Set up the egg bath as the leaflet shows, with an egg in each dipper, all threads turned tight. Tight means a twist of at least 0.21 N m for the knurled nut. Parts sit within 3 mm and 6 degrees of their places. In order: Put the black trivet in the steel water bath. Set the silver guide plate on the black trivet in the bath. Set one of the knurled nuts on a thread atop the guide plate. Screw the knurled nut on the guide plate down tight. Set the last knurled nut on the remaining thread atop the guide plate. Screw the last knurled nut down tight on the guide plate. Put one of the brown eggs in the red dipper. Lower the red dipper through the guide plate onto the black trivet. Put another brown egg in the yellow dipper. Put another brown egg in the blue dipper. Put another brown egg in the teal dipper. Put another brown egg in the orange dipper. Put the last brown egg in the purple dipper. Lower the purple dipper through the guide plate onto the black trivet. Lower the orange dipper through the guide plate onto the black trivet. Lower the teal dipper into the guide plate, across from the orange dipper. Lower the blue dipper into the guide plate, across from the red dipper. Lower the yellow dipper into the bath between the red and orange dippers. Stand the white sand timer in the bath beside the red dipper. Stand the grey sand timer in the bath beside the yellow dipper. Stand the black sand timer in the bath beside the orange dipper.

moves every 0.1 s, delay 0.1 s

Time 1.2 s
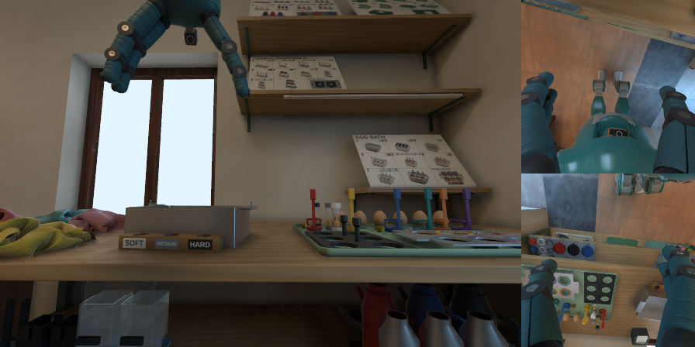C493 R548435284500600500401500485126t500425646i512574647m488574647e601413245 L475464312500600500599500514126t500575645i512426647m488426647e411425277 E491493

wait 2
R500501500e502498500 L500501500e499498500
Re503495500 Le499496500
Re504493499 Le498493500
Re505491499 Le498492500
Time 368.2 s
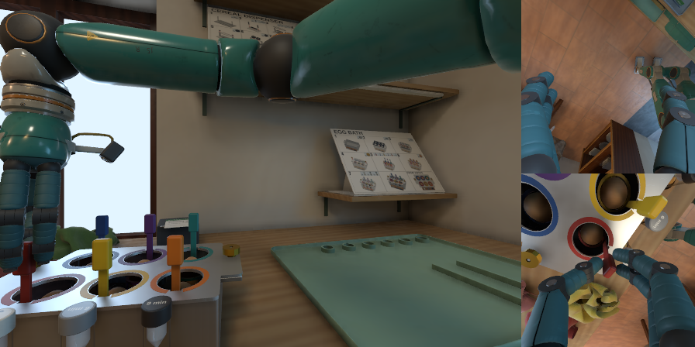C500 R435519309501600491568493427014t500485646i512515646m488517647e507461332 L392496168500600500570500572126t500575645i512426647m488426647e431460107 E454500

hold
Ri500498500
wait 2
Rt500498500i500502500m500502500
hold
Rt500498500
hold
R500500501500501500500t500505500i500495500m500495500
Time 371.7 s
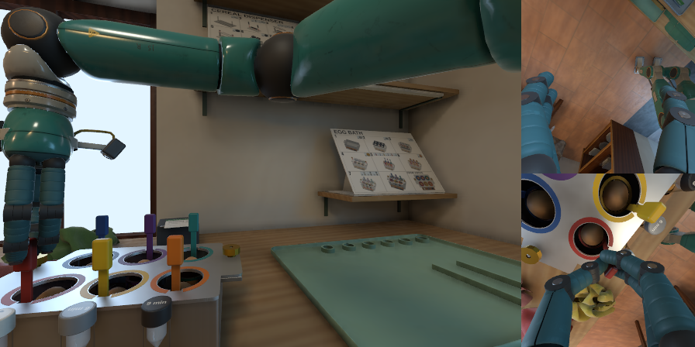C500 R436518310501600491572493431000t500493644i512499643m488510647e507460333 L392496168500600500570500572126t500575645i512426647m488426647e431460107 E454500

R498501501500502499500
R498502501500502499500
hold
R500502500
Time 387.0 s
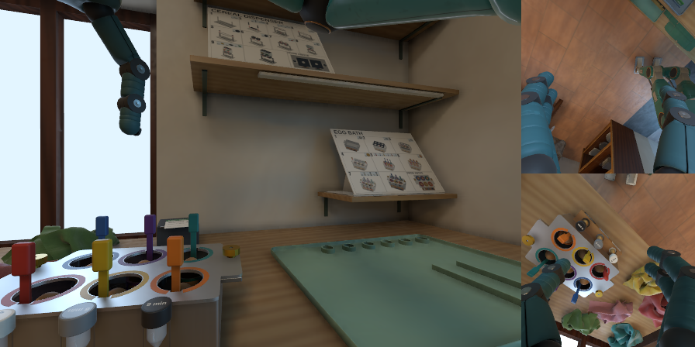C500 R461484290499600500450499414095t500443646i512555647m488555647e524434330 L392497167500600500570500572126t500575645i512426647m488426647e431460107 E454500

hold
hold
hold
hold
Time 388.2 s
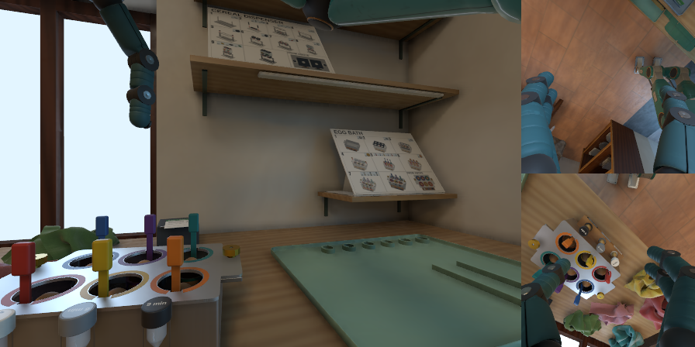C500 R463484289500600500450500414095t500443646i512555647m488555647e525433330 L392497167500600500570500572126t500575645i512426647m488426647e431460107 E454500

done
